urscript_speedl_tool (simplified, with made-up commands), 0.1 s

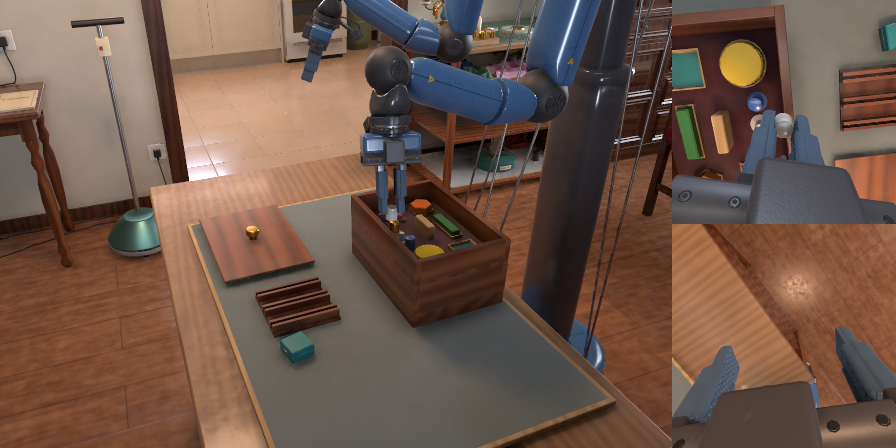R -76 414 1538, -33 94 3, 9 0 100, 94. L 84 470 884, 3 96 -28, -99 0 -10, 18. Base. Camera 1436, -1 50 87, 100 2 0

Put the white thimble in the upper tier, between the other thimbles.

right: speedl(in_tool([0.000, 0.000, 0.000, 0.00, 0.00, 0.00]), a=5)
right: rq_move(0)
left: speedl(in_tool([-0.070, -0.069, 0.009, -0.01, 0.01, -0.04]), a=5)
left: rq_move(220)
set_base([0.000, 0.000, 0.00])
